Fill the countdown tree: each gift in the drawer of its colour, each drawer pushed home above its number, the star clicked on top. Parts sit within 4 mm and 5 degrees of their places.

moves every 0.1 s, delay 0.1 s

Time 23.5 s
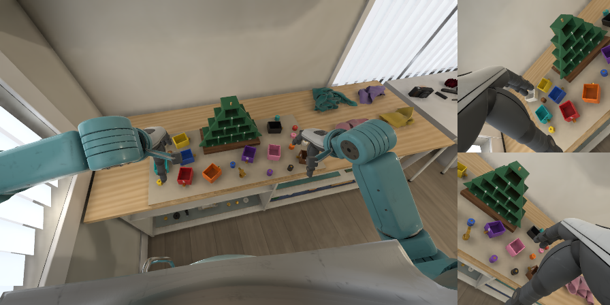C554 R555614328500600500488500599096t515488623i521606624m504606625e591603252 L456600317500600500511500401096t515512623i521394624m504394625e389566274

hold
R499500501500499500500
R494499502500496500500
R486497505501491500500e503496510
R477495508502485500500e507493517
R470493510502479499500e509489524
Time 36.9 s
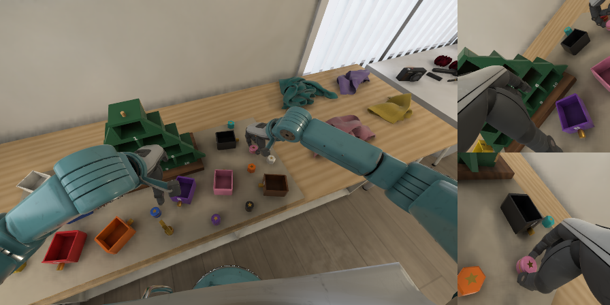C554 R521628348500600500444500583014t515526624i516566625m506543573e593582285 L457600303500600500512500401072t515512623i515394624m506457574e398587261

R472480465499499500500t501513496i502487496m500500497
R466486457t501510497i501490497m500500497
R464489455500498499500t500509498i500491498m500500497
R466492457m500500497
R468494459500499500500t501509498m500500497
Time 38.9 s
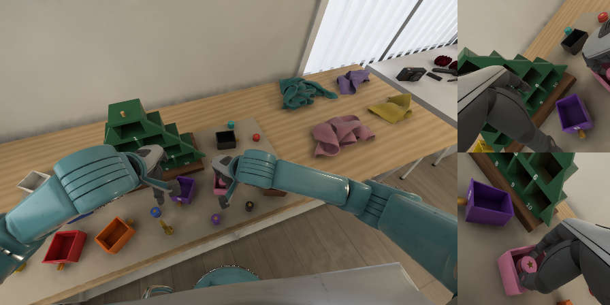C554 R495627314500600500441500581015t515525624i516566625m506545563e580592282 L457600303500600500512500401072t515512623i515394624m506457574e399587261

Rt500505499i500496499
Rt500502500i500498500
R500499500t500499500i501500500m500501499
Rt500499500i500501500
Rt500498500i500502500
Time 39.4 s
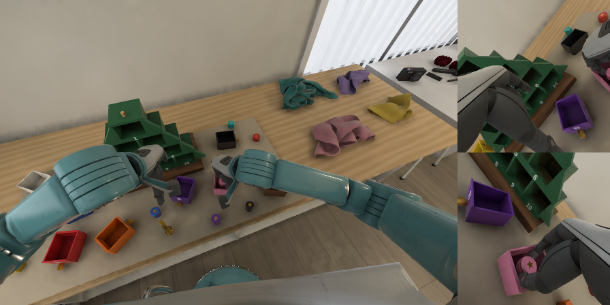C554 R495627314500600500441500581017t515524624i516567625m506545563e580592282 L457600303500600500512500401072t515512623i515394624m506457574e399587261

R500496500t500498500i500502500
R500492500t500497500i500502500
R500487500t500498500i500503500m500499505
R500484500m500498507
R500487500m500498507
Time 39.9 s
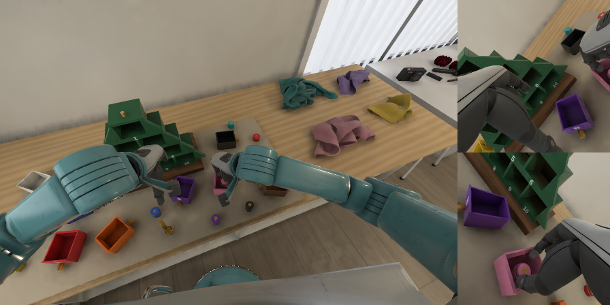C554 R495621314500600500441500581021t515521624i515571625m506544567e579591284 L457600303500600500512500401072t515512623i515394624m506457574e399587261

Rm500500506
Rm500500504
Rm500500503
Rt500499500i499501500
R504495496500497500500t500495500i499505500
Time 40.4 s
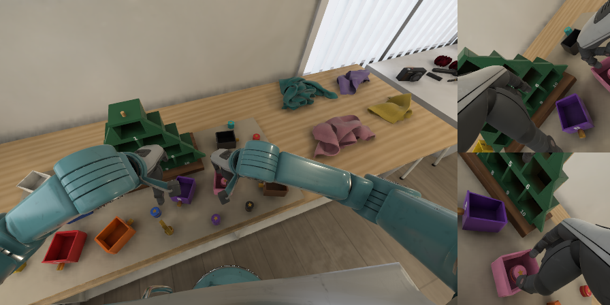C554 R495620314500600500441500581021t515521624i515572625m506543574e579591284 L457600303500600500512500401072t515512623i515394624m506457574e399587261

R509488490500493500500i500505500
R519490481500483500500
R529497472500471500500e550479491
R535504467500466500500e556474486
R534508468500467500500e551473483
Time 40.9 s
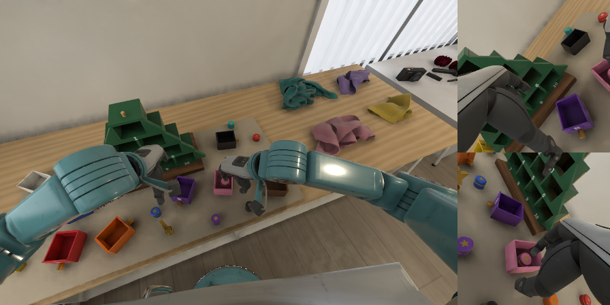C554 R504617305500600501419500559028t515517624i515577625m506543574e591586283 L457600303500600500512500401072t515512623i515394624m506457574e398587261

R525514475499474500500
R516518485499483500500
R508514493499492500500
R503506498500497500500
hold
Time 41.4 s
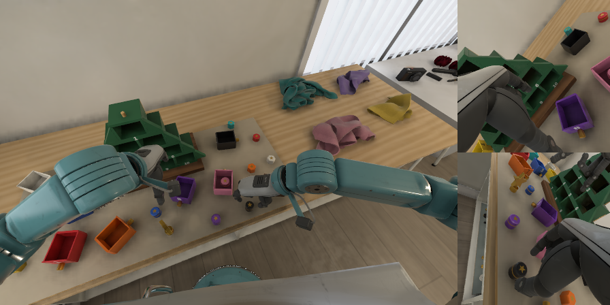C554 R514623296500600500404500529028t515517624i515577625m506543574e608578276 L457600303500600500512500401072t515512623i515394624m506457574e398587261

hold
R500510499499500500500t501505500i500496500
R500518499t501511500i500490500
R500515500t500504500i500497500
Rt501514497i502487497m500500498
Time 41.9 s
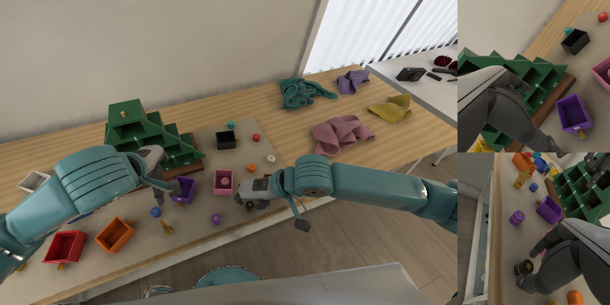C554 R514628296500600500404500528018t516523624i515571626m506543574e608579275 L457600303500600500512500401072t515512623i515394624m506457574e398587261

R500501500t500502500i500495500m500500501
Rt499502501
Rt500504499i500496499m500500501
R500498501t502521494i503480493m500500497
R498485509500501500500t503529489i504473489
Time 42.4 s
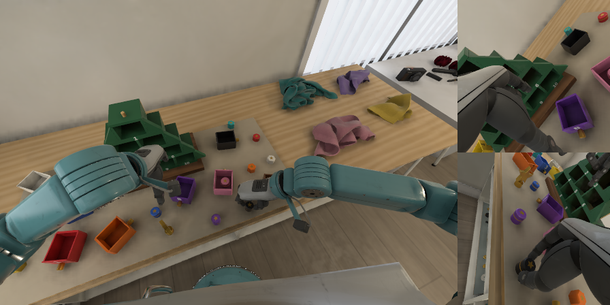C554 R514629296500600500404500528010t515529624i516565625m507543574e608579274 L457600303500600500512500401072t515512623i515394624m506457574e398587261

R495473520500502500500t502525491i503476491m500500497
R491475538500504500500t502523492i503478492m500500497
R487483554499506500500t502520493i504481493m500500497
R483489562500506500500t501516495i503484495m500500497
R482492563500507500500t501512497i502488497m500500497
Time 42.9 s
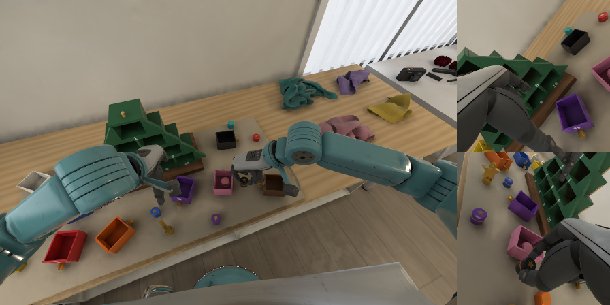C554 R508618318500600499406500535008t515530624i517564625m507543568e598576286 L457600303500600500512500401072t515512623i515394624m506457574e398587261

R481494563500507500500t500510497i500490497m500500497
R481495562501507500500t500508498i500491497m500500497
R481497560501507500500t500506499i500493498m500500497
R483498556501506500500t501505499i501494499m500501498
R486501546501504500500t501506499
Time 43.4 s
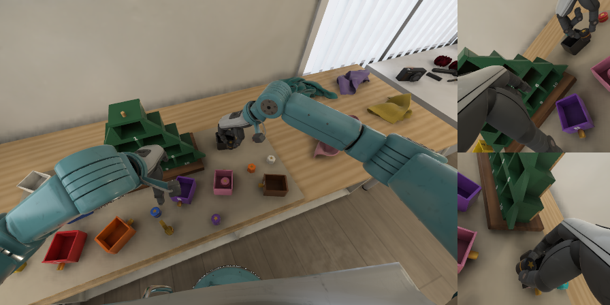C554 R499616350500600498411501546010t515529624i515564625m507544564e578573299 L457600303500600500512500401072t515512623i515394624m506457574e399587261

R490504533501503500500m500501499
R495504518i501495499
Rt500504499i500496499m500500501
Rt500502499i500497499m500500502
R500500499501500500500t500501499i500498499m500500504
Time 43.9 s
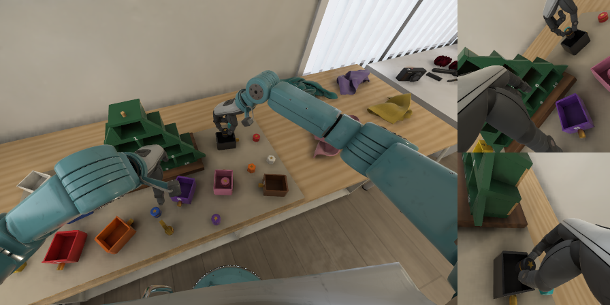C554 R496617359500600499413500549011t515529624i515565625m507544563e571571302 L457600303500600500512500401072t515512623i515394624m506457574e398587261

Rt500501500i500499500m500500504
Rt501505499i501495499
R501502500t501511497i502490497m500500501
R501512501t501514496i502486495m500500498
R500523501t501512497i502488496m500500497
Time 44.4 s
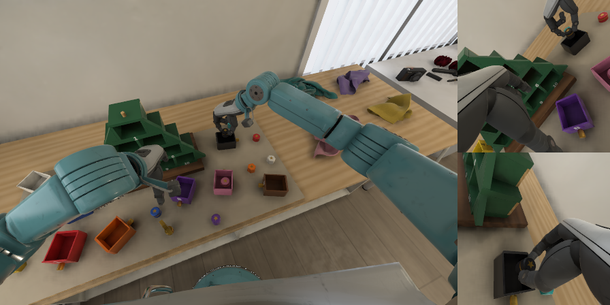C554 R496618359500600500413500549010t515529624i516564625m507544567e571572301 L457600303500600500512500401072t515512623i515394624m506457574e398587261

R500526500t501513496i502487496e497507497
R500522500t501515496i502486496m500501498
R500512500m500501498
hold
R500501500t501513496i501487496
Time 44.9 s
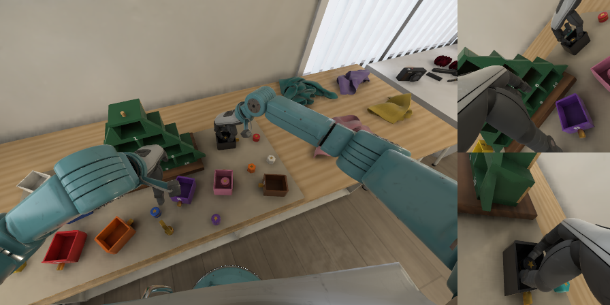C554 R496628359500600499413500549010t515530624i516564625m507545563e569575300 L457600303500600500512500401072t515512623i515394624m506457574e398587261

Rt501511497i501488497
Rt500508498i501492498 L499502500500502500500t500497501i500502501
R500499500t500503499i501497499 L494514499500513500500t500492502i500508502
Rt500499500i501500500 L487525496500525500500t500489501i500512501
R500499500t500499500i500501500 L482530491500535500500t500489500i500511500
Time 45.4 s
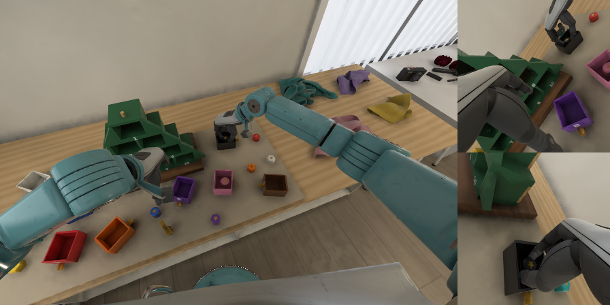C554 R496628359500600499413500549011t515529624i516565625m507545563e569575300 L456604302499600500499500400063t515507625i516401626m506457574e395586258

R500498500t500498500i500502500 L481530486500541499500t500490500i500507499
R500494500t500498500i500502500 L482527480500543499500t500489500i500508500
R500490500i500502500 L483524477500540499500t500488500i500512500
R500485500t500498500m500499503 L487525481500528499500t500489500i500511500
R501480499t500498500i500501500m500499506 L492525489500515499500t500497500i500503500
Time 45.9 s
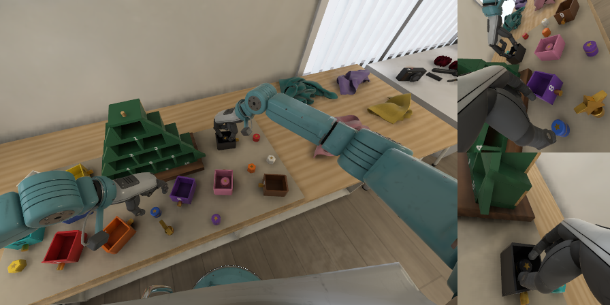C554 R496625359500600500413500549015t515526624i516568625m507545563e570574300 L447618294499600500434500425036t515489625i516419626m506457574e372569235

R502475496 L496517494t501485498i501513498m500500497
R503473492i499501500m499500506 L499506498t500499500i500502500m500499500
R502482494t500499500m499500505 Lt500496499i500505499m500500501
Rm500500502 Lt499504500i499495500
Rm500500502
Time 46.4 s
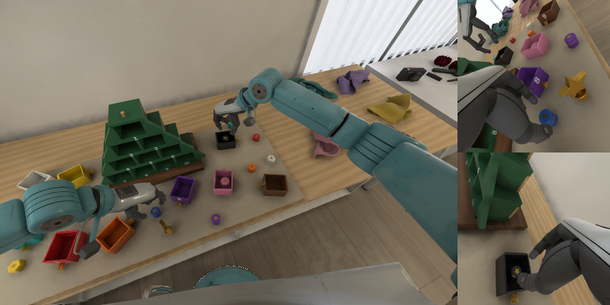C554 R497614357500600500413500549017t515525624i515570625m506544572e574571302 L445624291500600500428500431024t516481624i516427625m506456574e370567232

Rm500500502
L500501500t500498500i500502500
L500509500500501500500t500491500i500509500
Rm500500501 L500517500t500489500i500511500
L500514500t500496500i500503500
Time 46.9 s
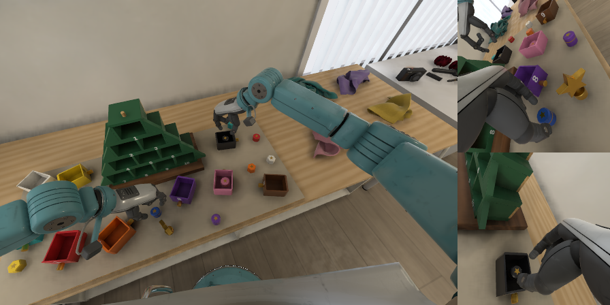C554 R497614357500600500413500549017t515524624i515570625m506544574e574571301 L445627291500600500428500431020t515478624i515429625m506457574e370567232

Lt501487497i502512497m500500497
Lt500499500i500503500m499500500
L500500500t500496499i500505499m499500500
Lt501484495i502516495m500500498
L499497500t503472489i504527489m501500497
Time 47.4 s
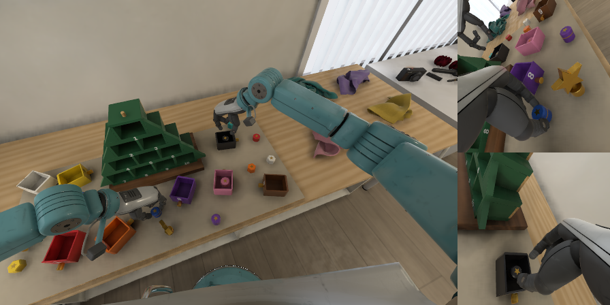C554 R497614357500600500413500549017t515524624i515570625m506543574e574571301 L445629291500600500427500431011t515472623i516435625m506457573e371569231

L493483500500504500500t503472489i504527489m501500497
L483469501500510501500t503472489i505528488m500500497
L468462502500517501500t503473490i503527489m500500497
L454462502499522500500t504475491i500526490m500500497
L446468503499525499500t505477492i500522491m500500497
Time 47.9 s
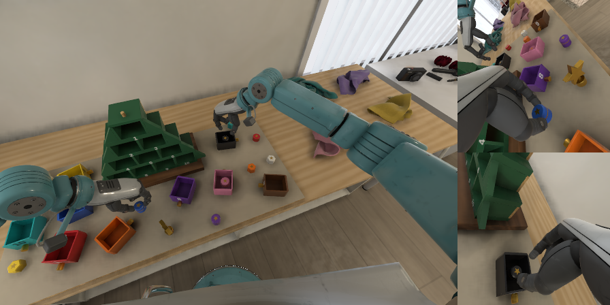C554 R497614357500600500413500549017t515524624i515570625m506543574e574571301 L435616292499600500416499445008t513470623i521437625m506457568e367558230

L444475504500527499500t507481494i494518493m500500497
L441487504500528499500t511482494i492518492m500500497
L438498504500528500500t510484495i499516494m500499498
L439510503500526500500t505487496i500512496m500499498
L444519503500523500500t500491498i501508498
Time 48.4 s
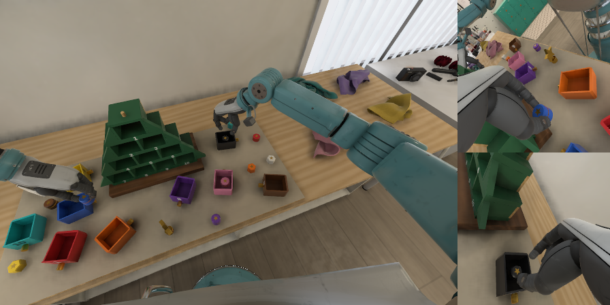C554 R497614357500600500413500549017t515524624i515570625m506543574e574571301 L404608294500600501400500491010t519471624i515436625m506456564e364547227

L456522502499517501500t498494499i501505499m500499499
L469520501499512501500t498495499
L483513500
Lt500492498i501507498
L499501499t500491498i501508498
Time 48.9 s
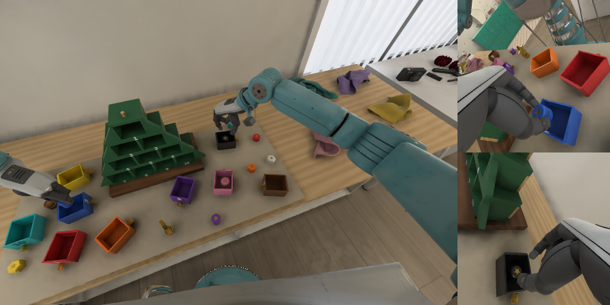C554 R497614357500600500413500549017t515524624i515570625m506543574e574571301 L387617294501600500401501514011t518471624i515435625m506455562e366554233

Lt499490498i501509498
L500501500500500501500i501510498
hold
L500506500t500493498i501508498
L499517499t500495499i501505499
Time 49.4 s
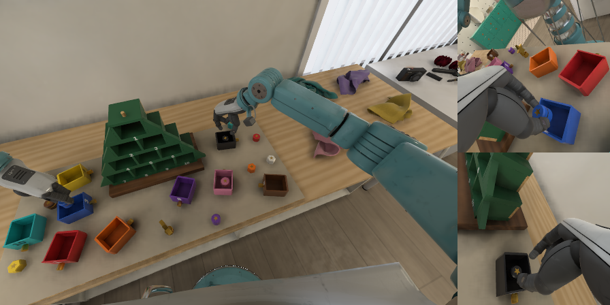C554 R497614357500600500413500549017t515524624i515570625m506543574e574571302 L387618294500600500401500514011t517471624i515435625m506455562e366555233

L498525498t500497499i501504499m500501502
L499525499t499498499i500503499m500501503e503508503
L500518500i500502499m500501504e502504504
L500508500m500500504
L500502500t500494499i501506499
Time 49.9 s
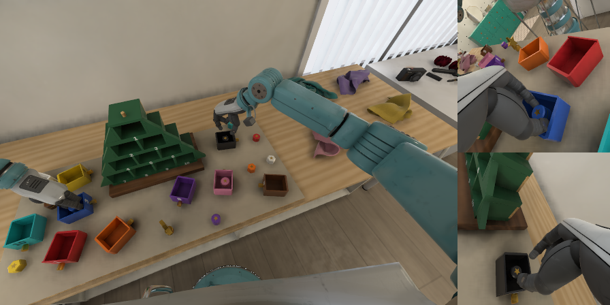C554 R497614357500600500413500549017t515524624i515570625m506543574e574571301 L386628294500600500401500514012t516472624i515434625m507456567e368558235

Lt501490498i502511498m500500501
Lt501485496i503516495m500500498
Lt500492498i501508498m500500499
L500499500t500499500i499500500m500500501
Lt500501500i499498500m500500501
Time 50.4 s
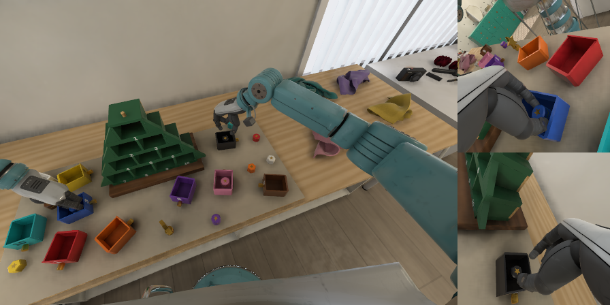C554 R497614357500600500413500549017t515524624i515570625m506543574e574571301 L386628294500600500401500514011t516471624i516435625m507456566e368558235

L500499500t500502500i500498500
L500497500t500503500i500498500
L500492500i500498500
L500487500t500502500i500498500m500500502
L500482500t500502500
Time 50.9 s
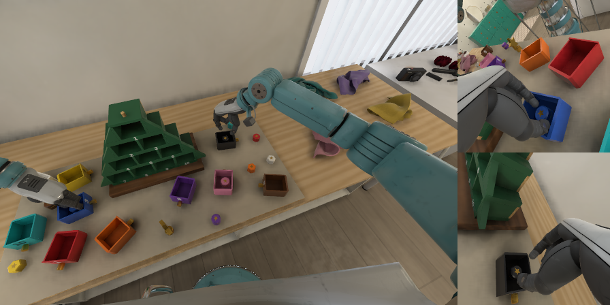C554 R497614357500600500413500549017t515524624i515570625m506543574e574571301 L386625294499600500401499514016t515474624i515431625m507456567e367557234

L500484500i500499500m500499503
L500491500m500499503
Lt500501500m500500502
Lm499500502
Lm499500502
L494497501500497500500t500505500i500495500m500500502
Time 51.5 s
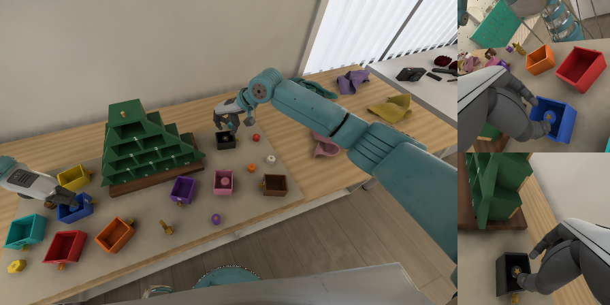C554 R497614357500600500413500549017t515524624i515570625m506543574e574571301 L386620294500600500401500514018t515476624i515430625m506456572e366555233

L483491503500490500500t500508500i500492500
L470491506500480499500m500501501
L457501508500468499500
L455512508500465500500t500502500
L466519506500474500500
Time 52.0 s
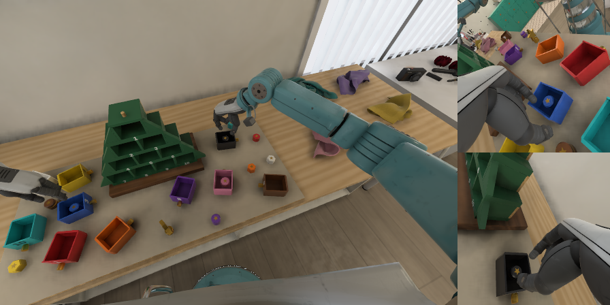C554 R497614357500600500413500549017t515524624i515570625m506543574e574571301 L374618296500600500401500486029t515484624i515422626m506457574e365552231

L481519503500485500500
R501500500 L492511501500493501500
hold
hold
hold
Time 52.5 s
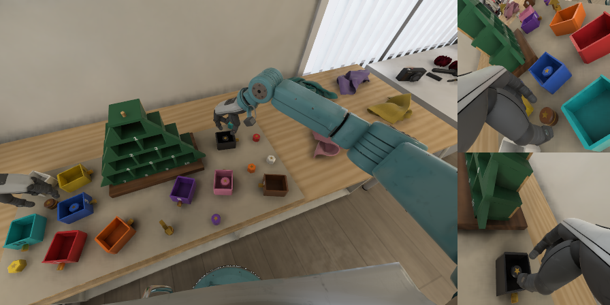C554 R497614357500600500413500549017t515524624i515570625m506543574e574571301 L364625298500600500409500459030t515484624i515422625m506457574e366554230

R510492500 L501510500t500495500i500505500
R521482500 L502518500t500489500i500511500
R530474500 L502514500t500496500i500504500
R533472499 L500506500t501486497i502514497m500500498
R530475499 Lt500498500i500504500m500500501
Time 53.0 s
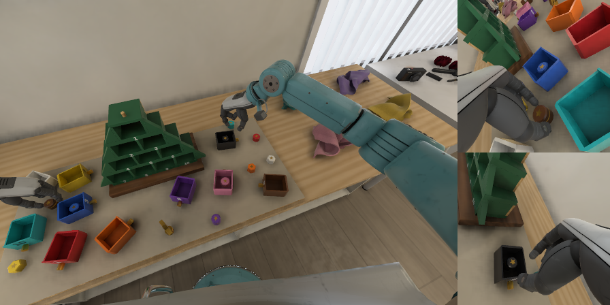C554 R505607357500600500413500549017t515524624i515570625m506543574e581568301 L365630298500600500409500460019t515477624i515429626m506457574e366556231

R525480500 Lt499499501
R514488500 Lt500495499i500506498m500499500
L501496500t502479494i503521493m500500497
R500500500 L504482500t503472490i504527489
L511467499t502475492i503524492m500500497
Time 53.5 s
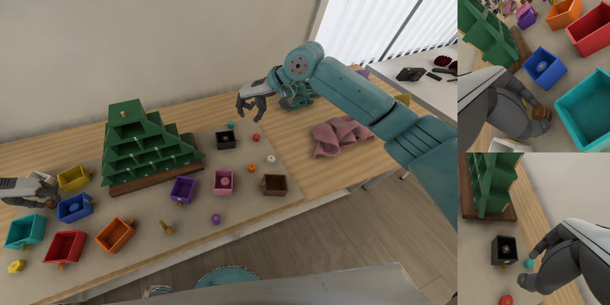C554 R515598356500600500413500549017t515524624i515570625m506543574e589564299 L365629298500600500408500460012t515473624i516435624m506456573e366556231

L529465498t502477493i504521493m500500497
L548472498500499499500t501484496i502515496m500500497
L559484498500498499500t501492498i502508498m500500497
L563494497t501494498i501506498m500500497
L565499497500498499500t500495499i501505499m500500497
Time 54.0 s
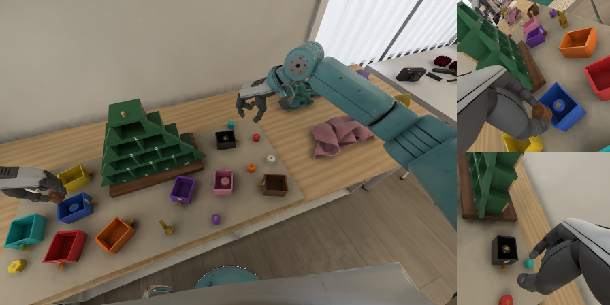C554 R515599356500600500413500549017t515524624i515570625m506543574e588564299 L383615297500600500409500458012t515473624i515435625m506457568e364545223

L565501497500498499500t500496499i500504499m500500497
L565501497500498499500t501493499i501507499m500499498
L565500497500498499500i501508498e503516514
L565499497500498500500t501491498m500499499
L565499498500497500500t500493498i500507498
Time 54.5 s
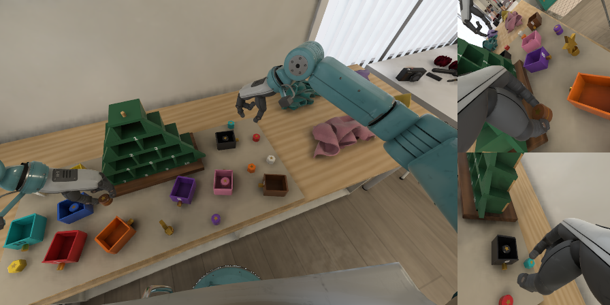C554 R515599356500600499413500549017t515524624i515570625m506543574e588564299 L418615295500600500411500455013t515473624i516435625m506456564e364549226

L565500498500497499500t500495499i500505499
L564500500500497499500t500496499i501504499m500500501
L564500503m500501503
L564500506500498500500
L563500509500497500500i500504499m500500503
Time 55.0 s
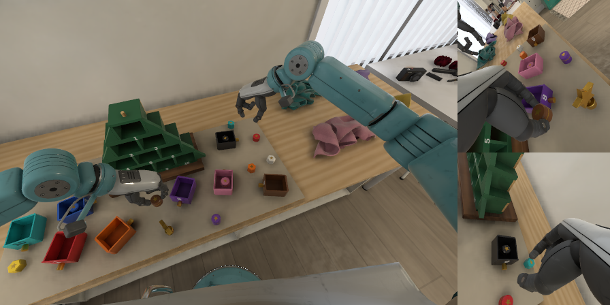C554 R515598356500600500413500549017t515524624i515570625m506543574e588564299 L457615296500600500413500452013t515473624i516434625m506456565e378573248

L563500511501497500500
L563500512501498499500t500495499i500505499
L564499513500498499500t500494499i501506499m500500499
L564499513500498500500t500493499i501507499m500500498
L563499513500498500500i501508498m500500497
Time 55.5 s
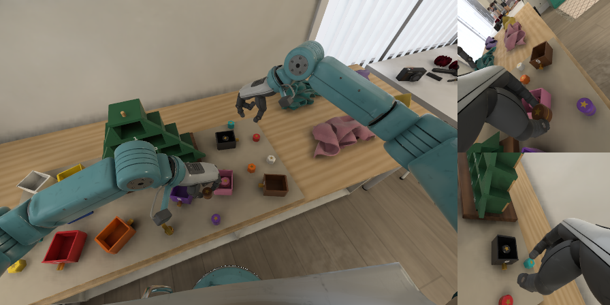C554 R515598356500600500413500549017t515524624i515570625m506543574e588564299 L491615302500600500415500447013t515473624i515434625m506456567e407587269

L563500513m500499498
L563500513501498499500t501495499i501506499
L561500513t501496499i501504499m500500501
L557502512t500497499i500503499m500501502e552491513
L545505509500499499500i500502499m500501503e537485513
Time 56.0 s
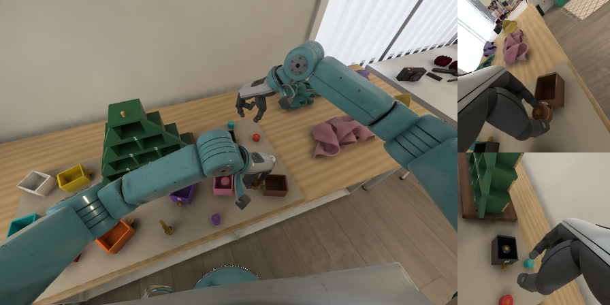C554 R515598356500600500413500549017t515524624i515570625m506543574e588564299 L524615309500600500417500445014t515474624i516435625m506455565e439586279

L531507506t500498500m500500504e523483513
L516506504t501495499i501505499m500500503e510489508
Lt501491498i501509498m500499500
Lt501490498i501510498m500500497
Lt501492498i501508498
